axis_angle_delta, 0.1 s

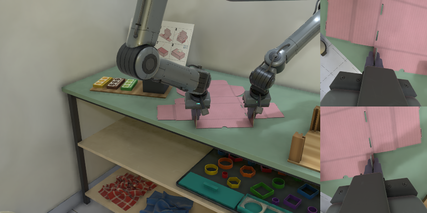R 271 -91 39, 41 0 -91, 0 -100 0, 7. L 271 139 38, 41 0 -91, 0 -100 0, 7. Base. Camera -955 296 686, 90 -1 -44, -2 -100 -2

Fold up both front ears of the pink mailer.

right position: 0.2 0.0 0.0; rotation: -0.08 1.00 0.00 4.0; gripper: 0.0
left position: 0.3 -0.1 0.1; rotation: -0.08 1.00 0.00 4.0; gripper: 0.0
base: 0.0 0.0 0.0
